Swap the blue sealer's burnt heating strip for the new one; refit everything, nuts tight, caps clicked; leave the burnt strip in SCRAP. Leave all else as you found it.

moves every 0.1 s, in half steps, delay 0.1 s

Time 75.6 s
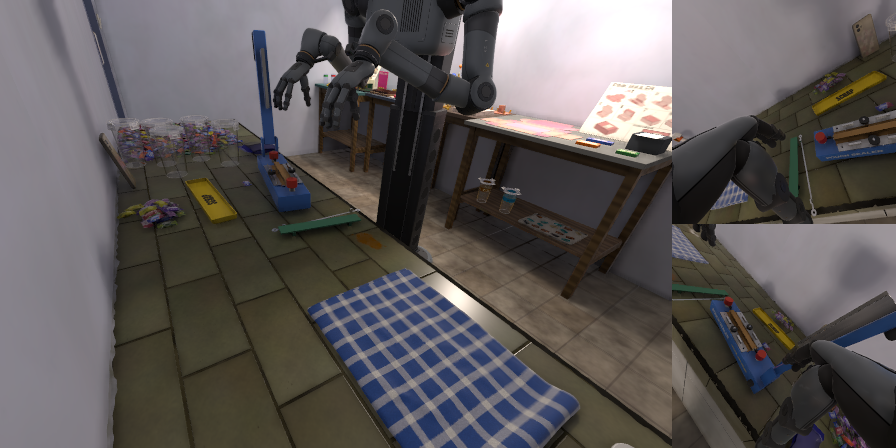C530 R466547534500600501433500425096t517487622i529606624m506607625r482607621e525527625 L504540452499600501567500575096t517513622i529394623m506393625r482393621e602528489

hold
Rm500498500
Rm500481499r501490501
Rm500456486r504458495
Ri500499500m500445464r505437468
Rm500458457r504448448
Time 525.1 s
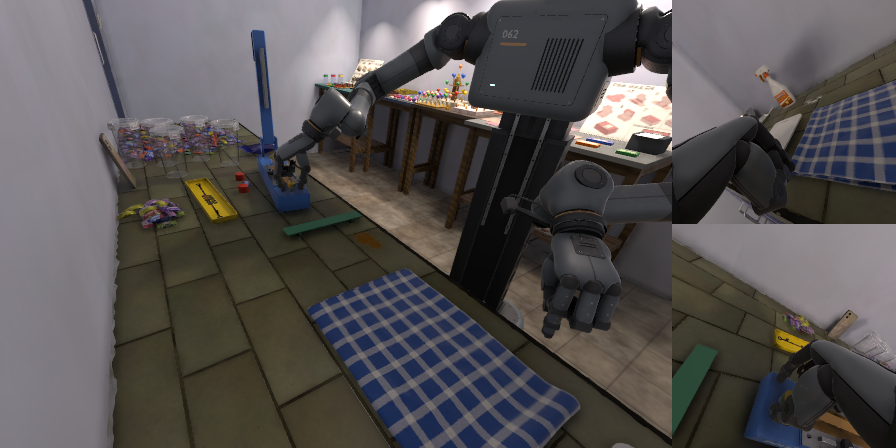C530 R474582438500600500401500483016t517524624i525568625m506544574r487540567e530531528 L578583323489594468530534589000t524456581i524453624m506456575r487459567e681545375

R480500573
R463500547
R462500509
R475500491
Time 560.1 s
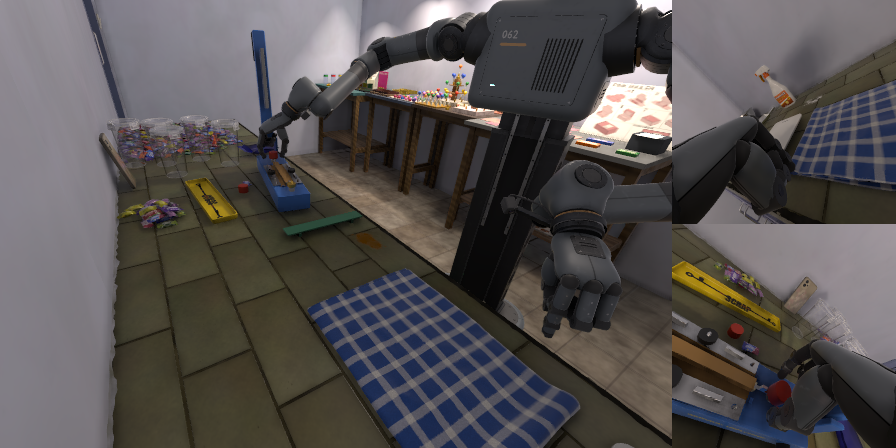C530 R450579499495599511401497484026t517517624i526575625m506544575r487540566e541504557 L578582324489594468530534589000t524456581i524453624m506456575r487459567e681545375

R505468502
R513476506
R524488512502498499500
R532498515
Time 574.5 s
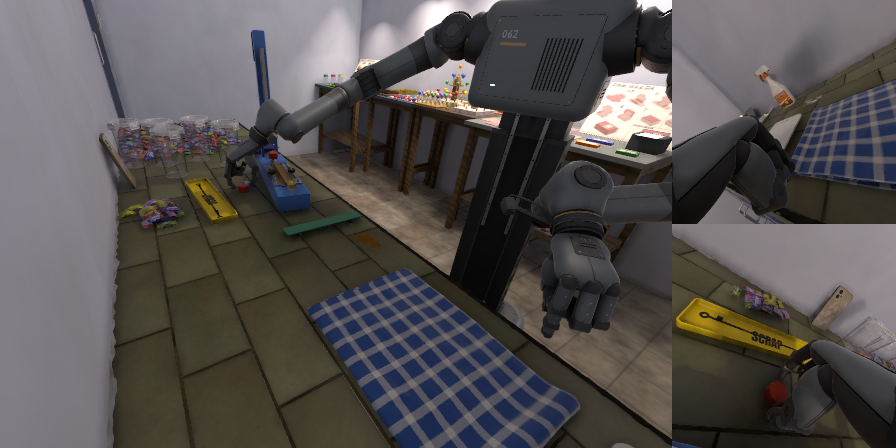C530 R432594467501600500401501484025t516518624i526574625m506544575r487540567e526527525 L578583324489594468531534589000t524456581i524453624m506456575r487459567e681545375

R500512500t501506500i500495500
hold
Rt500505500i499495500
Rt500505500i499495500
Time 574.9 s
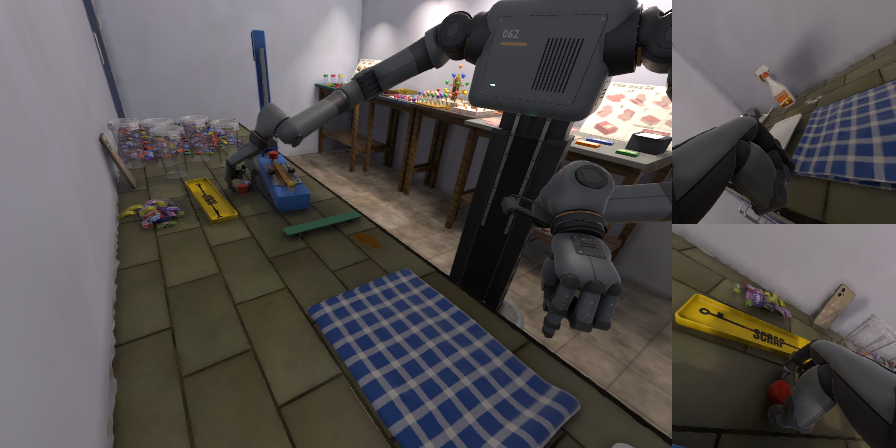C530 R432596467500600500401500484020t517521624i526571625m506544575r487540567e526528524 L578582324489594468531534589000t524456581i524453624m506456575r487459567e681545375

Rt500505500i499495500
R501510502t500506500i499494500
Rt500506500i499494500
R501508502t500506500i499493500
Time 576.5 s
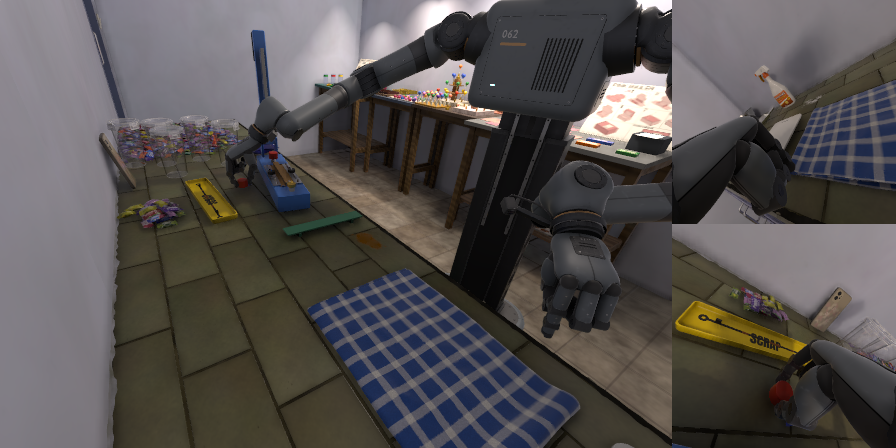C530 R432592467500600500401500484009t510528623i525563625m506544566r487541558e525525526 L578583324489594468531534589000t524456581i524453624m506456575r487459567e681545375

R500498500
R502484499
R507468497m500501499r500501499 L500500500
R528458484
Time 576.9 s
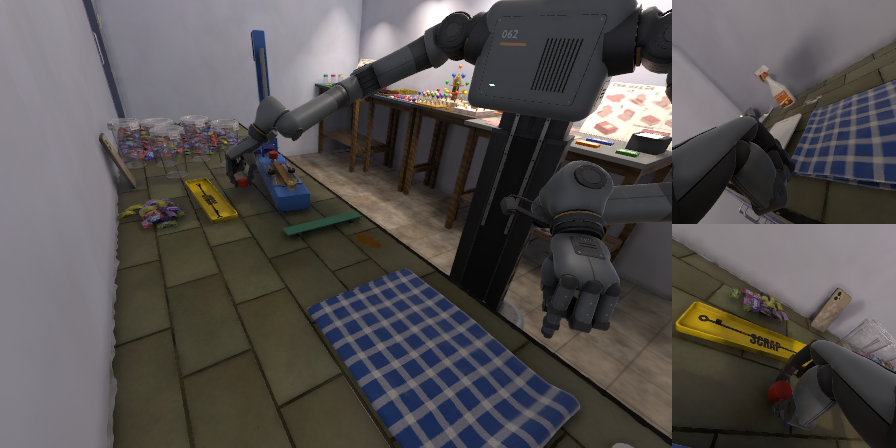C530 R432590467500600500401500483010t513528623i525564625m506544564r487542557e525524528 L578583324489594468531534589000t524456581i524453624m506456575r487459567e681545375

R553456470
R573454456
R589452447e508488525
R596452443e505488517
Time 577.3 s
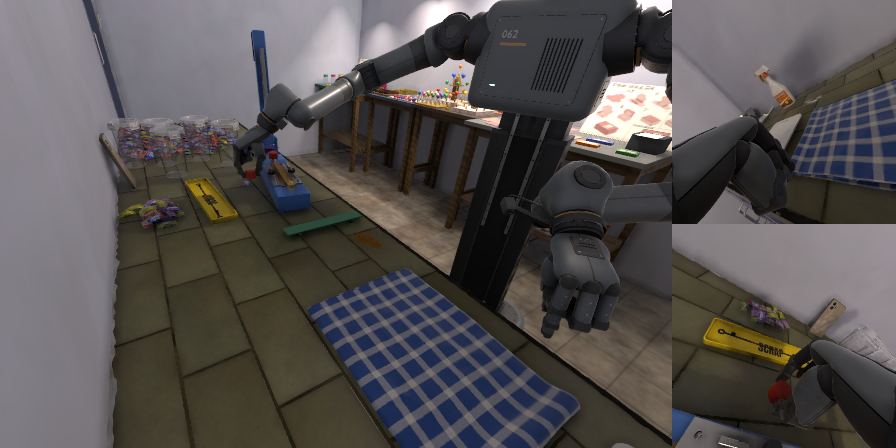C530 R444580459500600500401500484011t514527623i525564625m506545563r486542556e527521534 L578583324489594468531534589000t524456581i524453624m506456575r487459567e681545375

R597454442e504494509
R589456447
R580464451t513540482
R562486460499500498500
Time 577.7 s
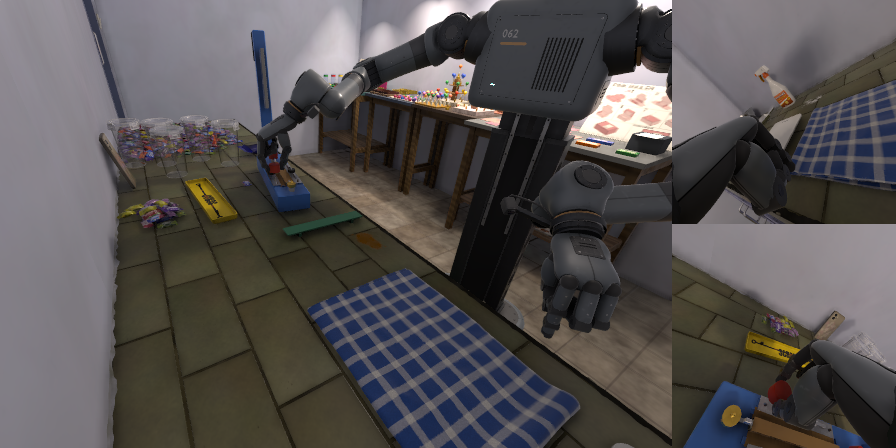C530 R464571448499600500401499484011t514527623i525564625m506545563r486542556e528521534 L578583324489594468531534589000t524456581i524453624m506456575r487459567e681545375

R543512474
R525528486
R509532494
R502522499
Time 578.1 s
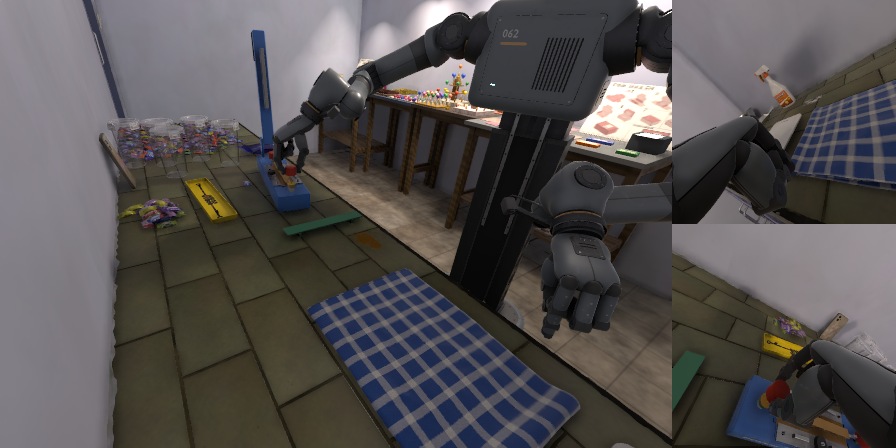C530 R472573443500600500401500484012t518526624i525564625m506545563r486542556e529525533 L578583324489594468531534589000t524456581i524453624m506456575r487459567e681545375

hold
hold
hold
hold
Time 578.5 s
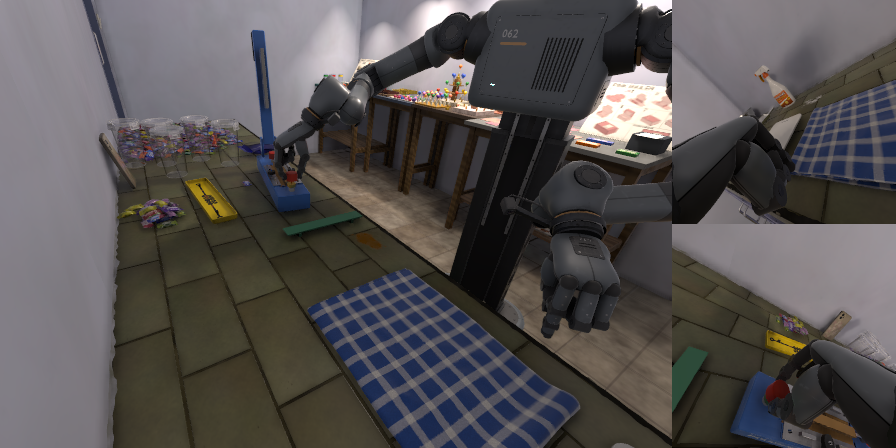C530 R472575443500600500401500484012t519526624i525564625m506545563r486542556e529525533 L578583324489594468531534589000t524456581i524453624m506456575r487459567e681545375

R499506503503500501500t506541481
R498514505503500503500
R497516503
R499516503
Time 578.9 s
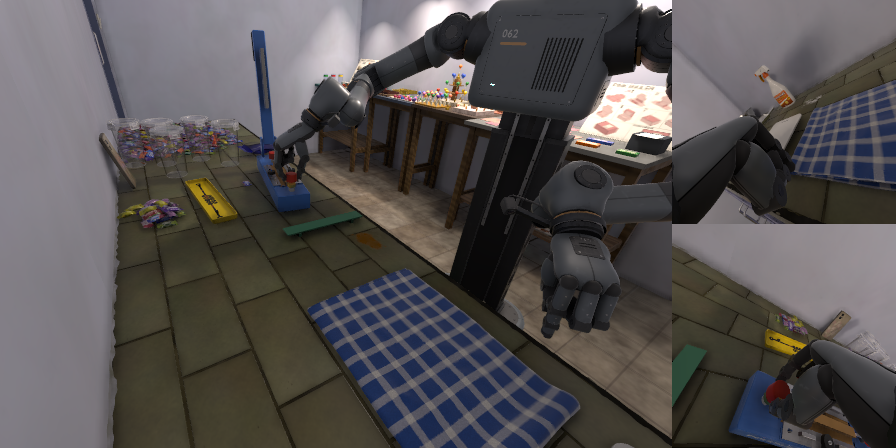C530 R472577443499600501401499484011t517527624i525564625m506545563r486542556e529525532 L578583324489594468531534589000t524456581i524453624m506456575r487459567e681545375

R500514500
R502512499
R502512499
hold
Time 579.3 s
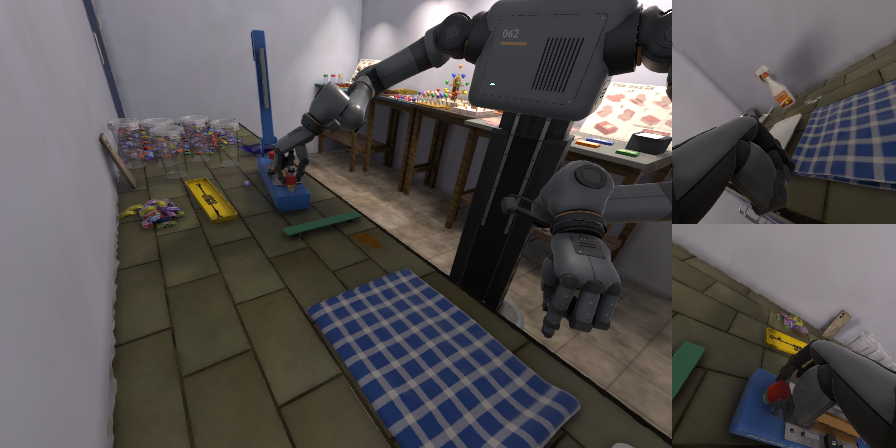C530 R472579443499600501401499484011t515527623i525564625m506545563r486542556e530526532 L578582324489594468531534589000t524456581i524453624m506456575r487459567e681544375

hold
hold
hold
R500500500e496494501
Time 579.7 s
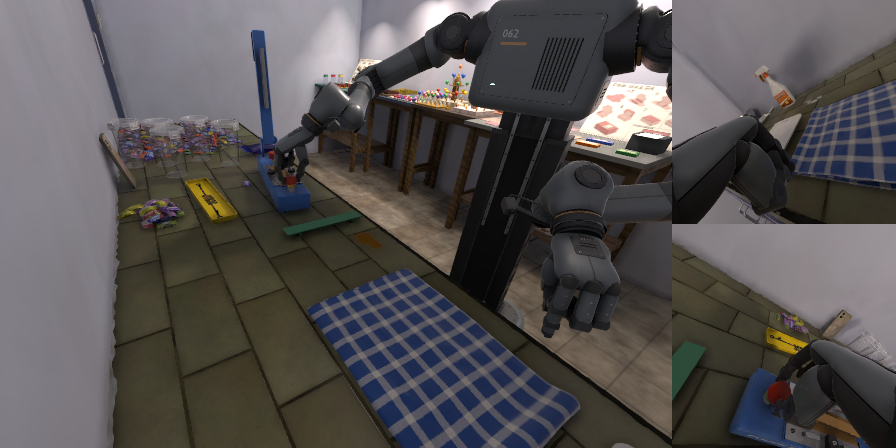C530 R472579443499600501401499484011t514528623i525564625m506545563r486542556e530526532 L578583324489594468531534589000t524456581i524453624m506456575r487459567e681545375

R500492500e494490502
R500484500
R500480500
R501484502
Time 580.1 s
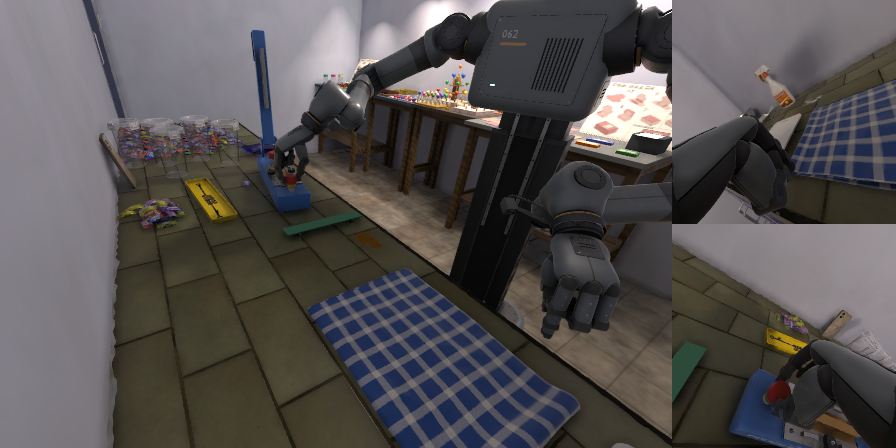C530 R472577443499600501401499484011t515527623i525564625m506545563r486542556e529525533 L578583324489594468531534589000t524456581i524453624m506456575r487459567e681545375

hold
R500500500t511540482i497462479
hold
hold
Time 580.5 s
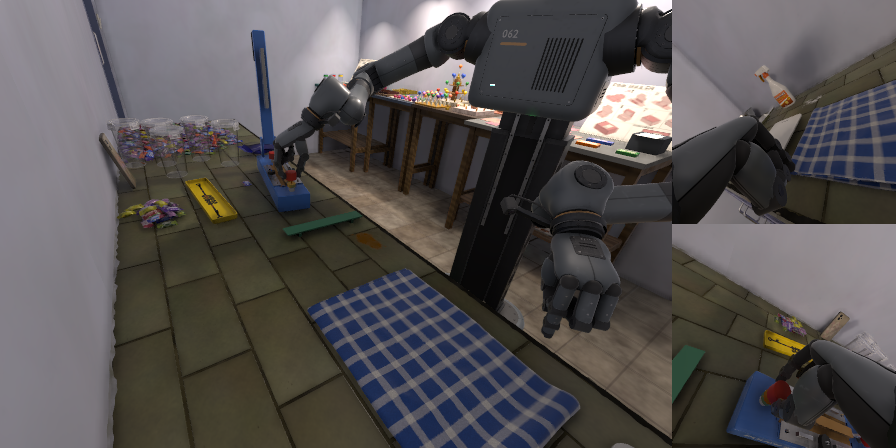C530 R472575443499600501401499484011t515527624i525564625m506545563r486542556e529524533 L578583324489594468531534589000t524456581i524453624m506456575r487459567e681545375

hold
R502508499497500499500
R503514497494500496500
R501512497
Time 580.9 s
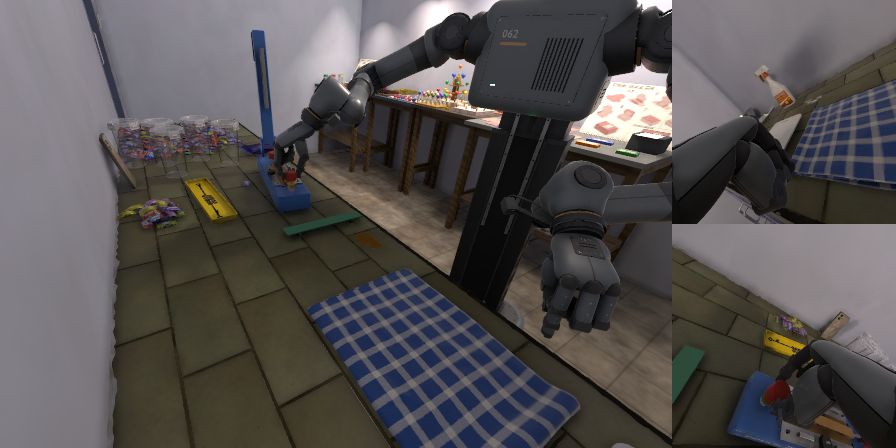C530 R472576443500600500401500484011t516527624i525564625m506545563r486542556e529525533 L578583324489594468531534589000t524456581i524453624m506456575r487459567e681545375

hold
hold
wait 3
R500502500
R500506500
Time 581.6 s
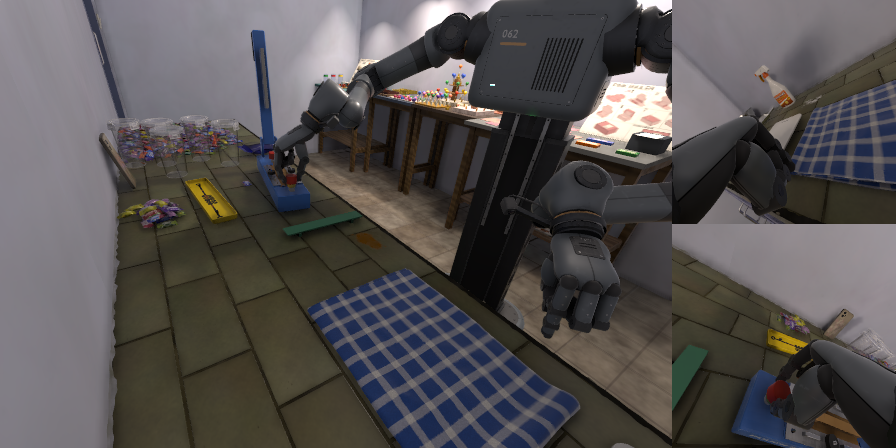C530 R472577443501600498401501484011t516527624i525564625m506545563r486542556e529525533 L578583324489594468531534589000t524456581i524453624m506456575r487459567e681545375

R500510500
R500512500
R500510500
hold
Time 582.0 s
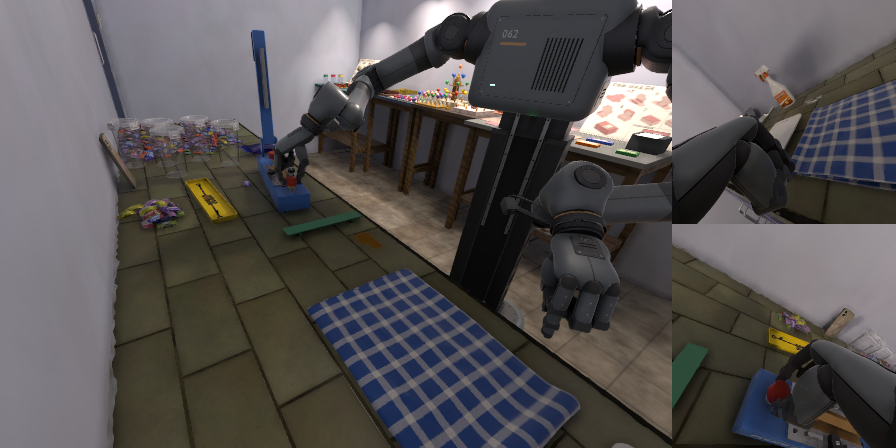C530 R472580443501600499401501484011t516527624i525564625m506545563r486542556e530526533 L578583324489594468531534589000t524456581i524453624m506456575r487459567e681545375

hold
hold
R500500500
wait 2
Rt505522494i498479492
Rt500501500i500499500
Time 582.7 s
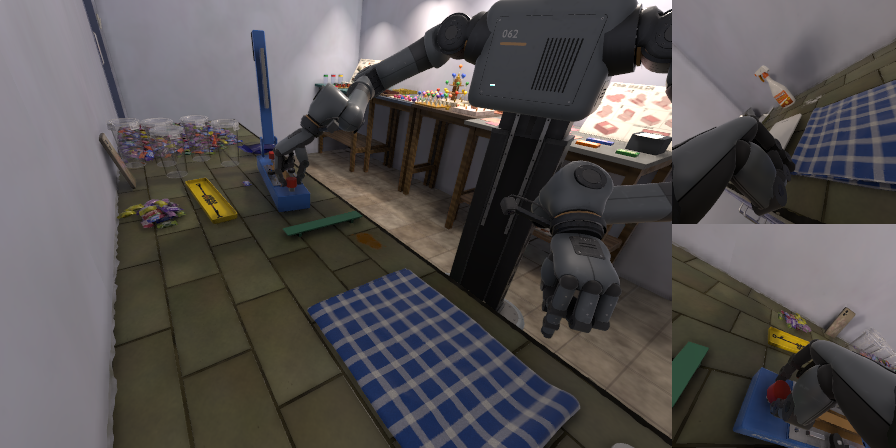C530 R472580443501600498401501484011t516527624i525564625m506545563r486542556e530526533 L578583324489594468531534589000t524456581i524453624m506456575r487459567e681545375

Rt500499500i500501500
Rt500499500i500502500
Rt500499499
Rt500498500i500502500
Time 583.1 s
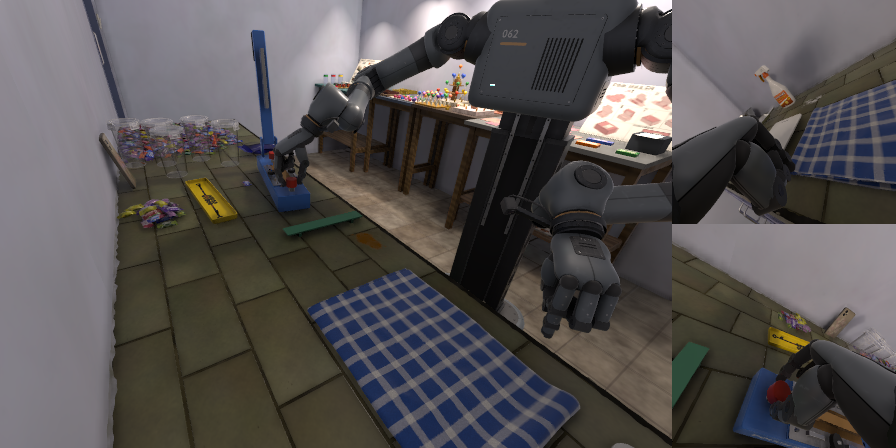C530 R472580443501600498401501484015t516524624i525567625m506545563r486542556e530526533 L578583324489594468531534589000t524456581i524453624m506456575r487459567e681545375

Rt501493499i501508499m500499504r500499504
Rt501492500i501510500m500498507r500498506
Rt501495500i501506500m500499508r500498507
Rm500500506r500499506
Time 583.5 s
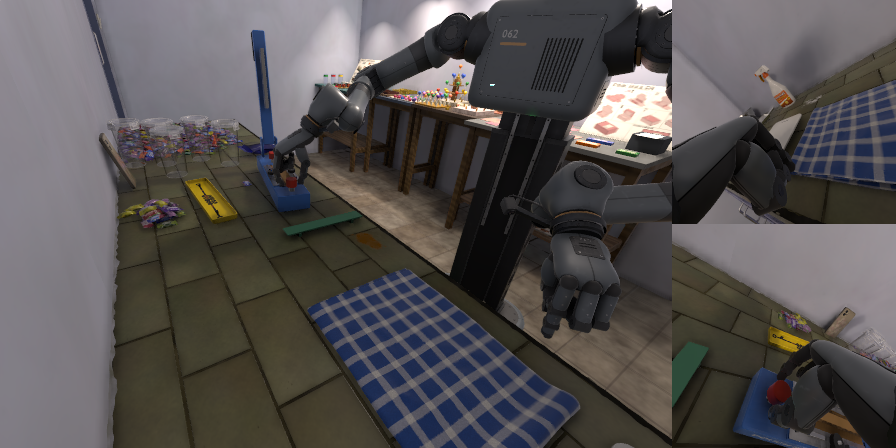C530 R472580443501600498401501484025t516518623i526575625m506543568r487541561e530526533 L578583324489594468531534589000t524456581i524453624m506456575r487459567e681545375

Rm500501505r500500504
Rm500500503
R500494500t500501500m500500502r500500501
R502482499r500500501
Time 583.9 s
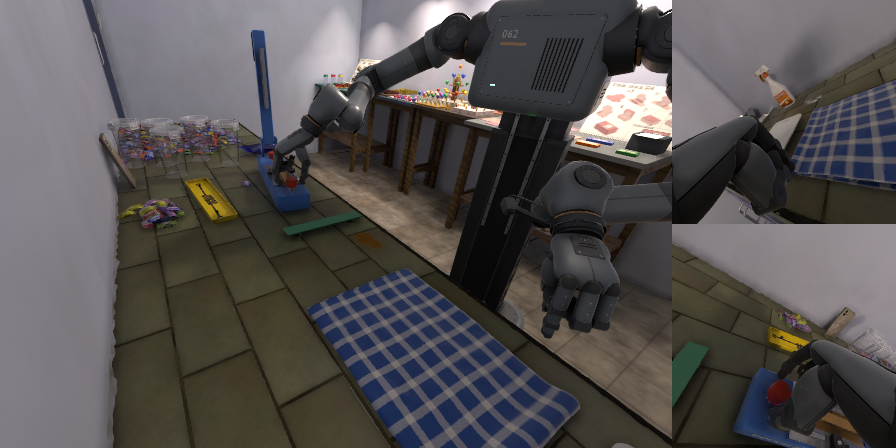C530 R472580443501600498401501484026t517517624i526575625m506544574r487540566e530526533 L578583324489594468531534589000t524456581i524453624m506456575r487459567e681545375

R503474501
R505472502
R514478507
R526488511503500501500
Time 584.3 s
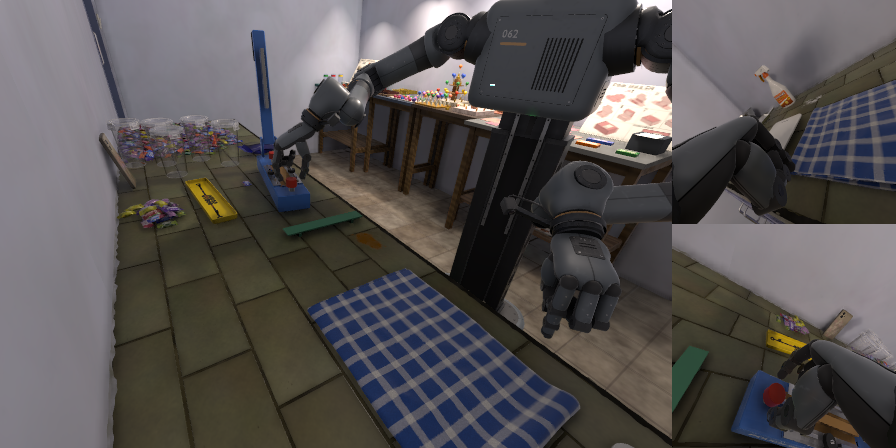C530 R473575443501600498401500484026t517518624i526575625m506544575r487540567e529524534 L578583324489594468531534589000t524456581i524453624m506456575r487459567e681545375

R534498515
R531498513503500501500
R521500509
R508500503e498492505
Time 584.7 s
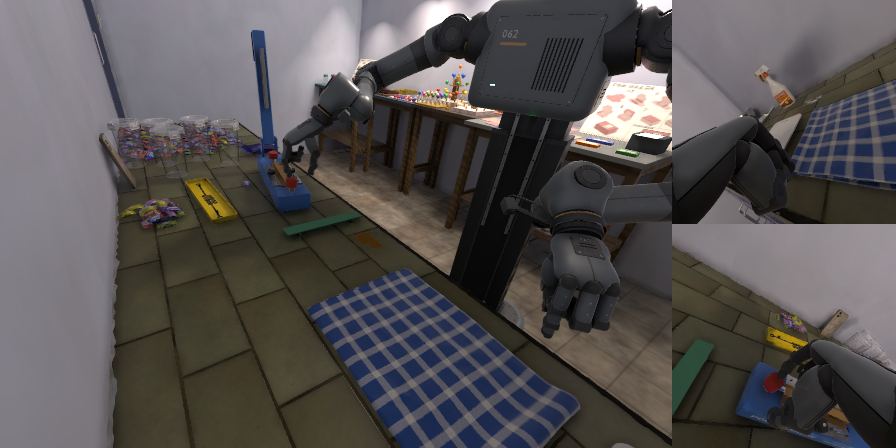C530 R479574446500600500401500484026t517518624i526575625m506544575r487540567e531524538 L578583324489594468531534589000t524456581i524453624m506456575r487459567e681545375

hold
hold
hold
hold
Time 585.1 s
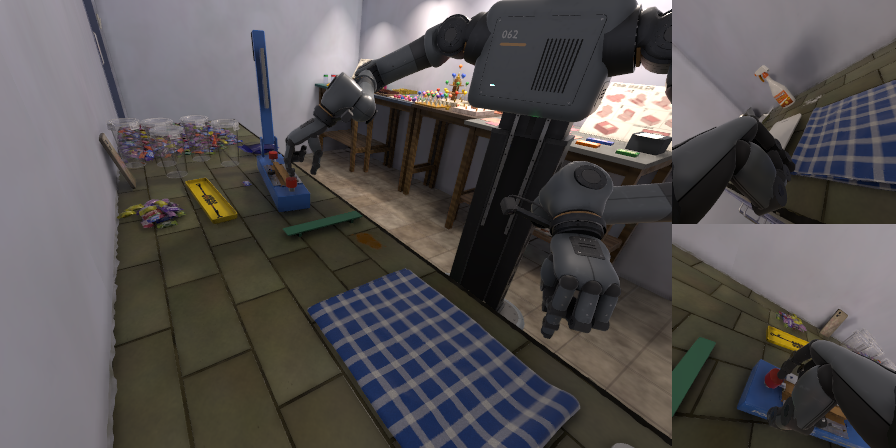C530 R480574446500600500401500484026t517518624i526575625m506544575r487540567e531523538 L578583324489594468531534589000t524456581i524453624m506456575r487459567e681545375

R500506500
R499514498
R499520498
R502522499
R503528501
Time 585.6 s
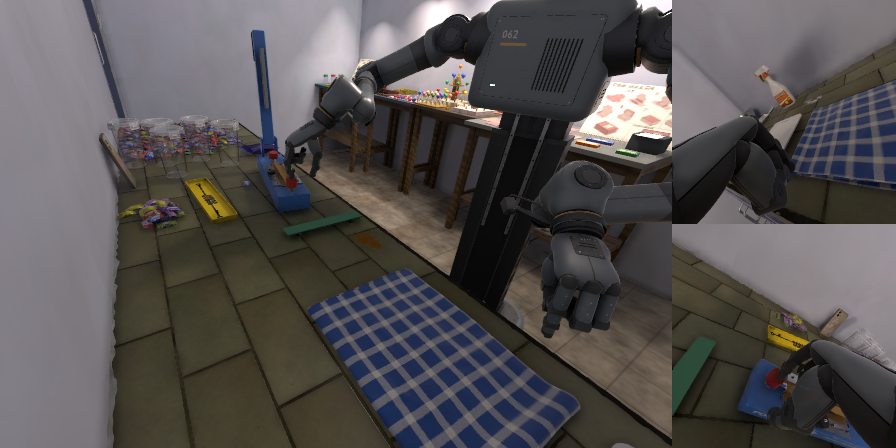C530 R479575446499600500401499484025t517518624i526574625m506544575r487540567e531524537 L578582324489594468531534589000t524456581i524453624m506456575r487459567e681545375

R503532501
R503534501
Ri500503501
hold
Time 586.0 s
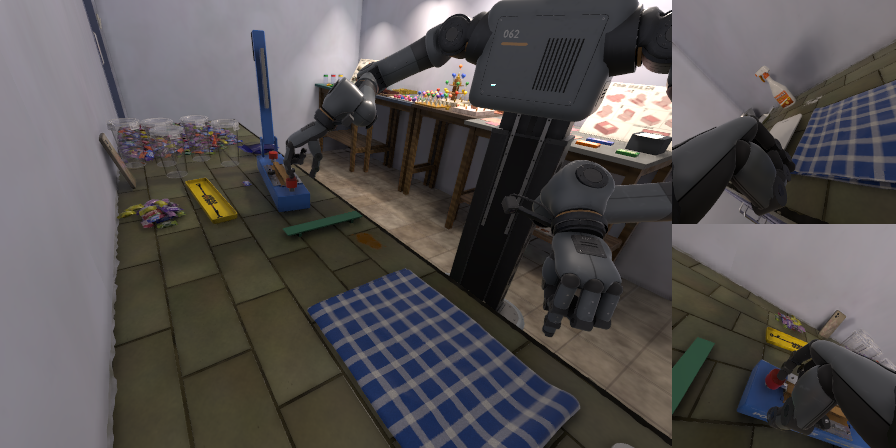C530 R479576446496600498401496484024t517518624i526573624m506544575r487540567e532524538 L579582324488594468531534589000t524456581i524453624m506456575r487459567e681545375

hold
R503518501i500504501
R503506501
R501496502i500504501
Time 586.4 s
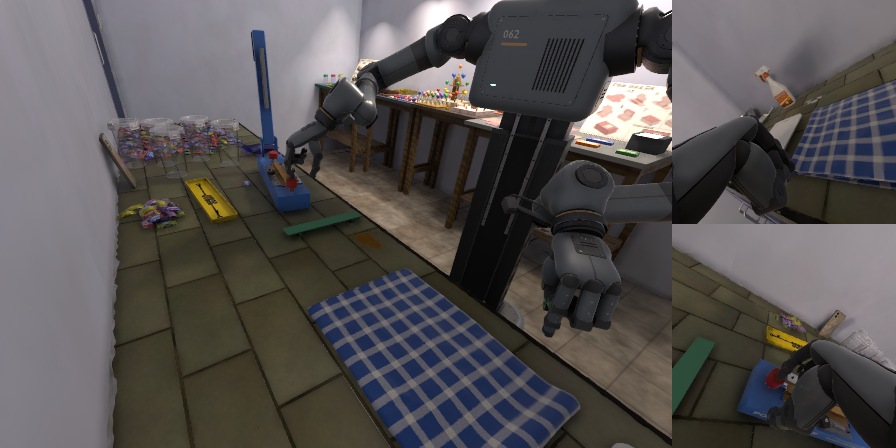C530 R479575446498600499401498484025t517518624i526574625m506544575r487540567e531524538 L578583324489594468531534589000t524456581i524453624m506456575r487459567e681545375

R501490502
R502490499
R502492499i500498500
hold
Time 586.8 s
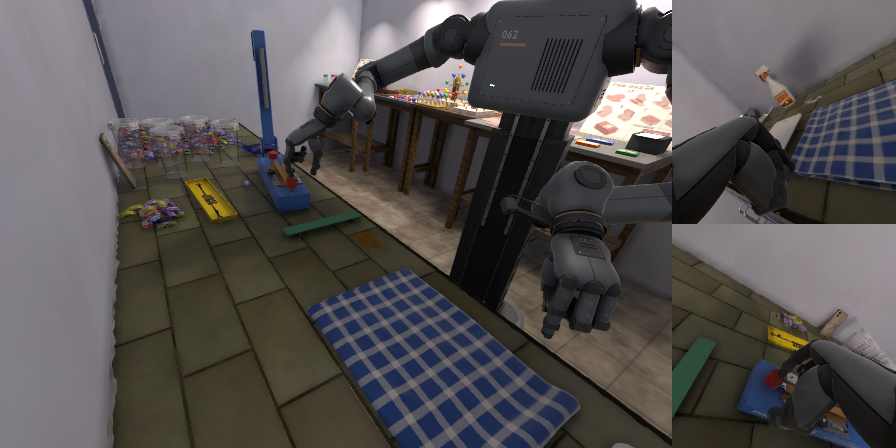C530 R480574446500600500401500484027t517518624i526577625m506544575r487540567e531523538 L578583324489594468531534589000t524456581i524453624m506456575r487459567e681545375

hold
hold
R488500496
R475500493
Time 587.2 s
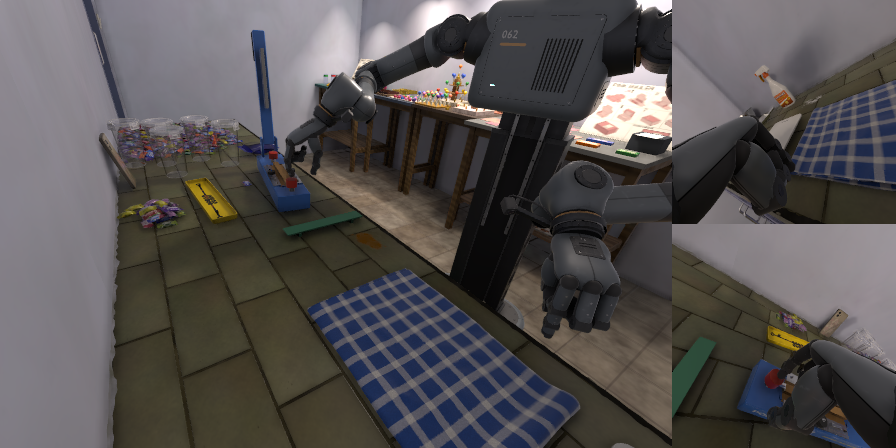C530 R479574446500600500401500484026t517518624i526576625m506544575r487540567e531523538 L578583324489594468531534589000t524456581i524453624m506456575r487459567e681545375

R469500487
R467504487t500503500i500496500
R475514493i499495499r500500499
R490524496m500500498r500500498
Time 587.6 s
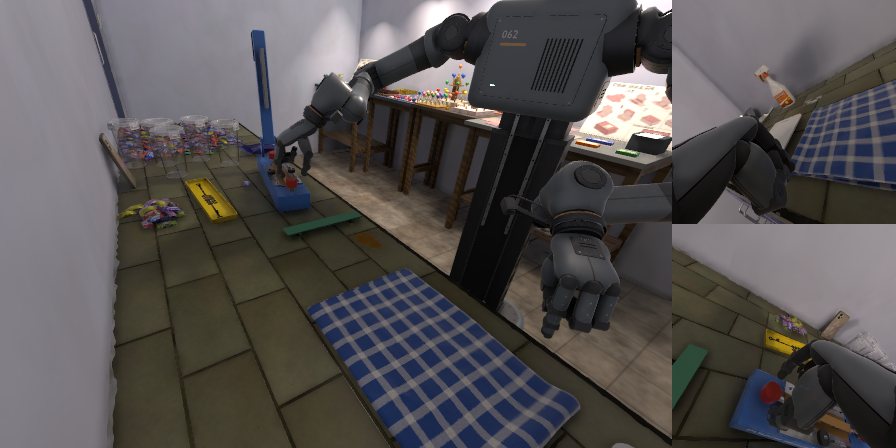C530 R472575444500600500401500484022t517520624i526572625m506544575r487540566e529525533 L578583324489594468531534589000t524456581i524453624m506456575r487459567e681545375

R497526499m500500501r500500501
R500524500500500500500i500501500m500500501r500500501
R502516499m500500501
R500506500
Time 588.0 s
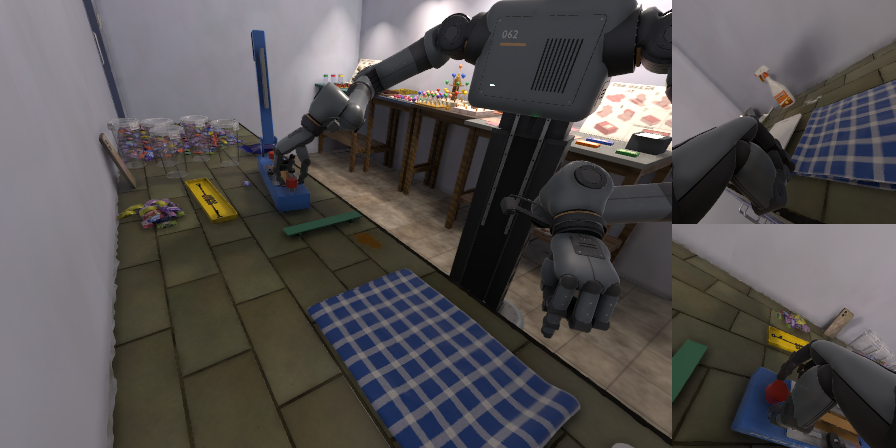C530 R472580443501600500401501484021t517521624i526571625m506544575r487540567e529526533 L578583324489594468531534589000t524456581i524453624m506456575r487459567e681545375

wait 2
Rt500503500i500498500
Rt500505500i500496500
Rt500505500
Rt500505500i500496500
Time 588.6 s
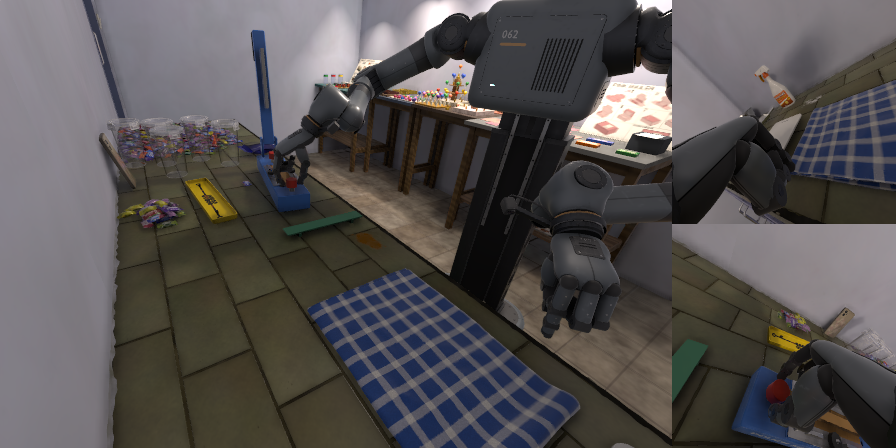C530 R472580443500600500401500484016t517524624i526569625m506544575r487540567e530527532 L578583324489594468531534589000t524456581i524453624m506456575r487459567e681545375

Rt500501500i500496500
Rt500499500
Rt500503499i500499499m500500499r500500499
Rm500500498r500500498
Rt501505499i500498499m500500497r500500497
Rt501504500i500498500
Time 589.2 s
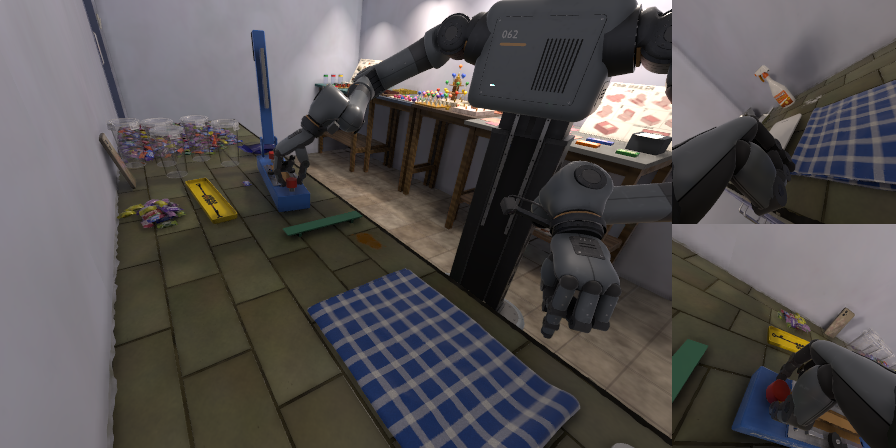C530 R472580443500600500401500484014t517525623i525567624m506544574r487540566e530527532 L578583324489594468531534589000t524456581i524453624m506456575r487459567e681545375

Rm500500498
Rt500503500
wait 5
R500496500
R500492500
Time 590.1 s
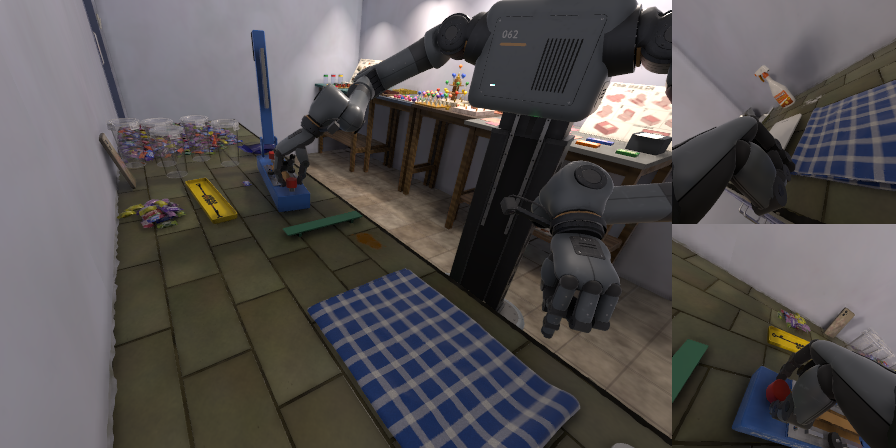C530 R472580443500600500401500484013t517526624i525567625m506544571r487540564e530527532 L578583324489594468531534589000t524456581i524453624m506456575r487459567e681545375

R500492500
hold
hold
hold
hold
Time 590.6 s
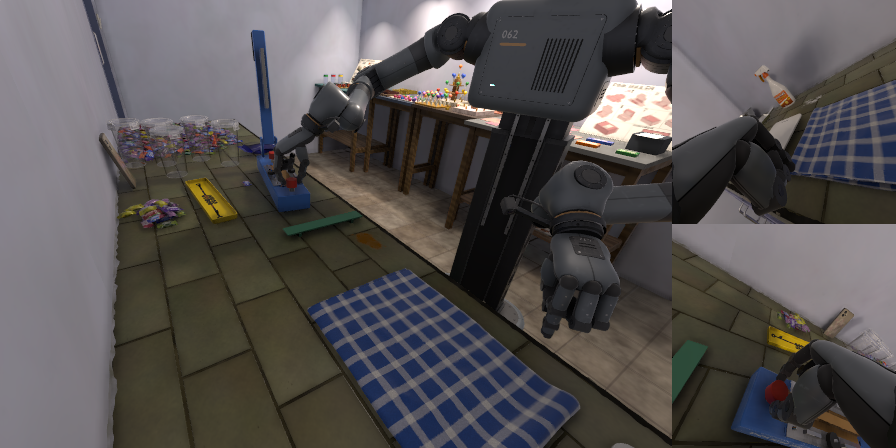C530 R472579443500600500401500484014t516526624i525568625m506544571r487540564e529526533 L578583324489594468531534589000t524456581i524453624m506456575r487459567e681545375

Rt500502500i500499500
Rt500501500i500501500
Rt500499500
Rt500498500i500502500
Rt500497500i500502500
Rt500497500i500503500
Rt500493500i500506500m500500501r500500501
Ri500504500m500500503r500500502
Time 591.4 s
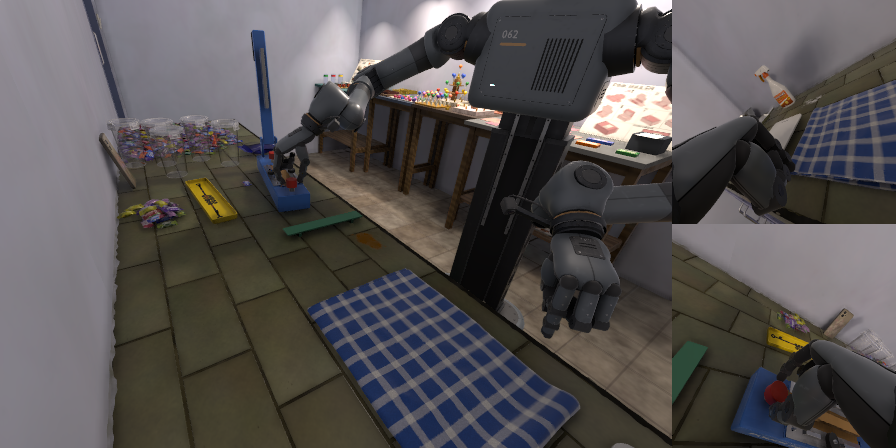C530 R472579443500600500401500484019t516522624i526571625m506544571r487540564e529526533 L578583324489594468531534589000t524456581i524453624m506456575r487459567e681545375

Ri500503500
Rt501499499r500500502
Rm500500501
hold
hold
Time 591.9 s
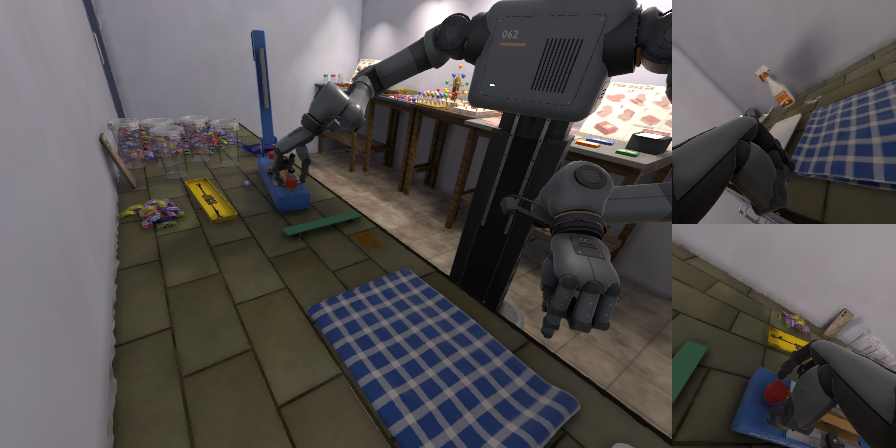C530 R472579443500600500401500484025t517518623i526575625m506544574r487540566e529526533 L578583324489594468531534589000t524456581i524453624m506456575r487459567e681545375

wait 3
R500484500e494486502
R503464501
R513446506
R531438513t500497500i500503500
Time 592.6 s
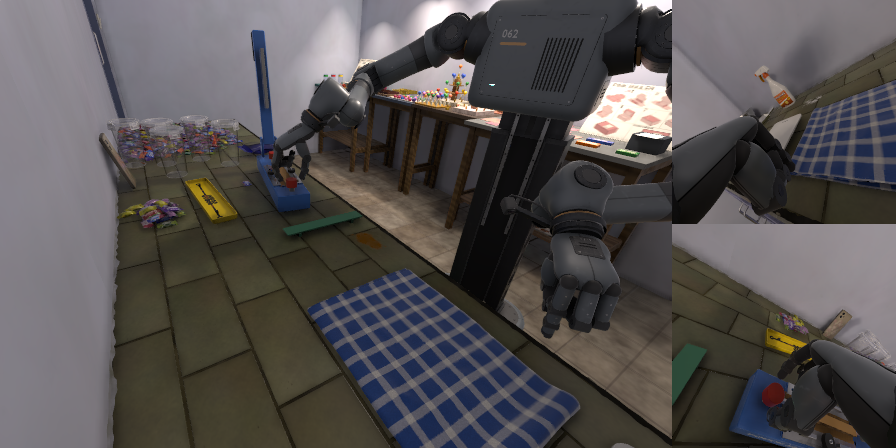C530 R473574444500600500401500484025t517518623i526575625m506544574r487540566e528523534 L578583324489594468531534589000t524456581i524453624m506456575r487459567e681545375

R559436524t500491500i501509500
R582440534t500486500i501514500
R588446536t500483500i502516500
R580452533t500483500i502517500e519466542
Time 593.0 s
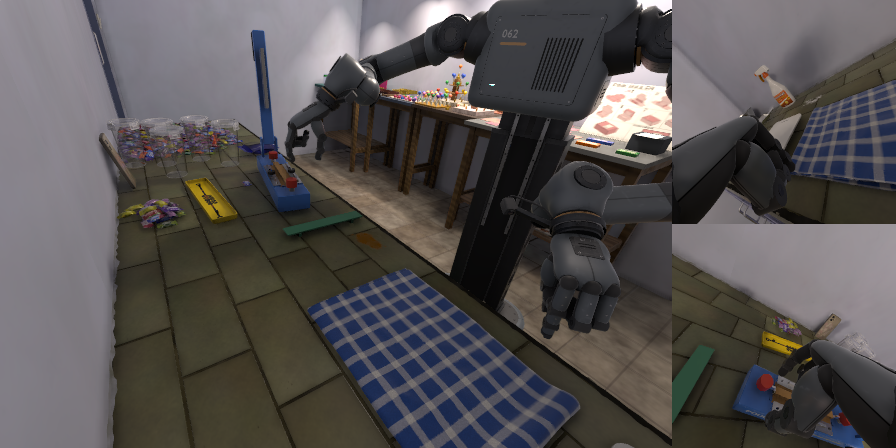C530 R486561449500600500401500484041t517507623i527586625m506544574r487540566e532516544 L578583324489594468531534589000t524456581i524453624m506456575r487459567e681545375

R561464523t500483498i501514499
R538478515i501511498
R518490508
hold
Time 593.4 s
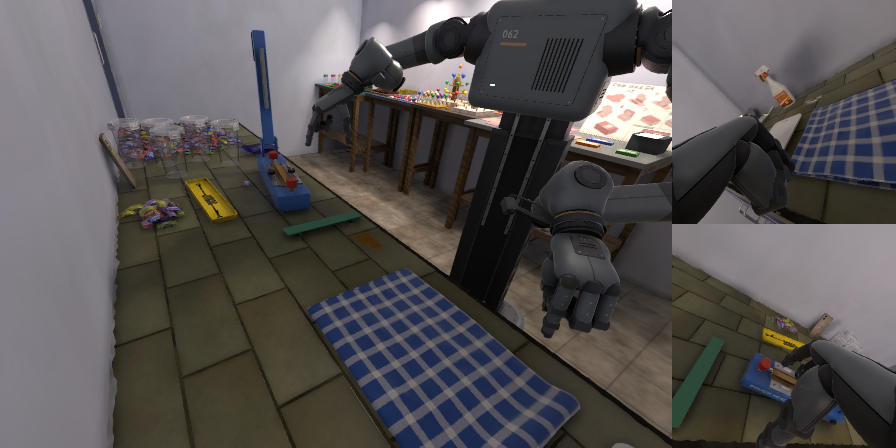C530 R497554453500600500401500483067t517490622i529602624m506544574r487540566e534513548 L578583324489594468531534589000t524456581i524453624m506456575r487459567e681545375

R500500500t500499500i500501500
hold
hold
hold
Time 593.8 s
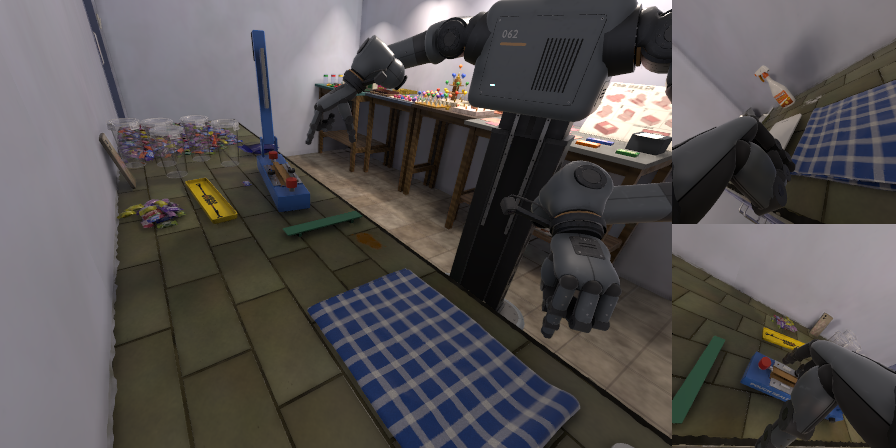C530 R498554453500600500401500484071t517487622i529606624m506544574r487540566e534513548 L578583324489594468531534589000t524456581i524453624m506456575r487459567e681545375

hold
hold
hold
hold
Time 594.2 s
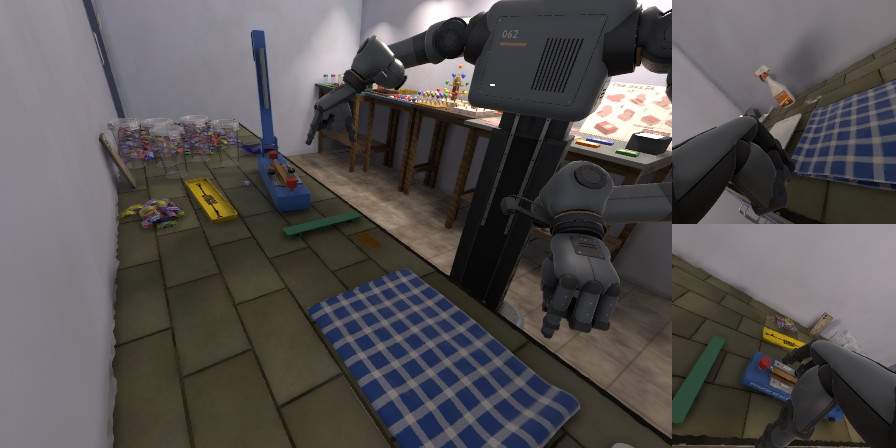C530 R498554453500600500401500484071t517487622i529606624m506544574r487540566e534513548 L578583324489594468531534589000t524456581i524453624m506456575r487459567e681545375

hold
hold
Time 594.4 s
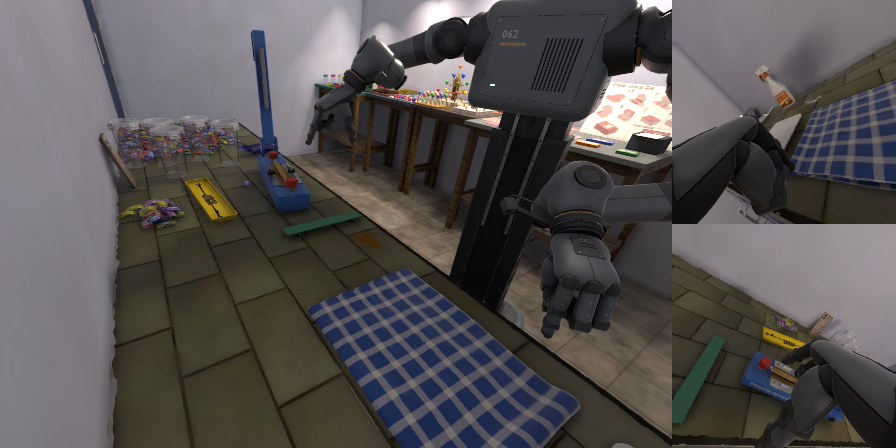C530 R498554453500600500401500484071t517487622i529606624m506544574r487540566e534513548 L578583324489594468531534589000t524456581i524453624m506456575r487459567e681545375

hold
hold
hold
hold
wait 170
done
